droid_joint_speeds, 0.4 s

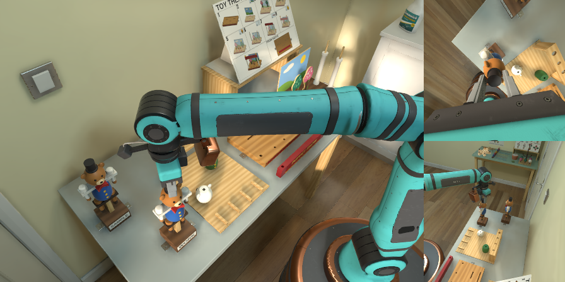R joints -52 7 86 0 87 163, 470 525 264, 0 0 -100, 94 -35 0, 36. Camera 69 709 875, 54 -42 -73, -62 -79 0

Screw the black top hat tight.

[0.00, 0.01, -0.01, 0.00, 0.01, -2.00, 0.67]
